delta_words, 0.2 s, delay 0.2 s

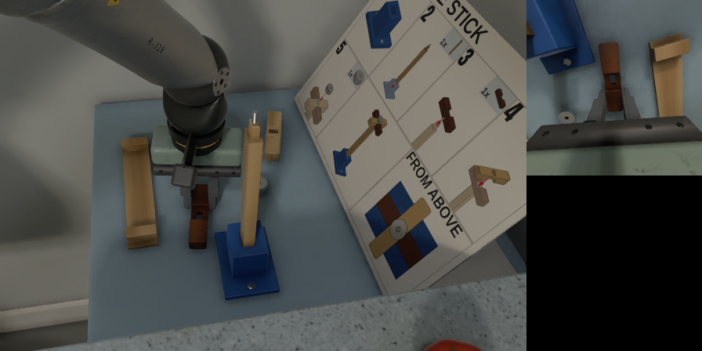R -56 561 452, 0 100 0, -100 0 -2, 23. Camera 574, 4 75 67, 100 -6 0

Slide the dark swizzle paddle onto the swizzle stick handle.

R right 2 up 42 near 6 ccw 1 close 23
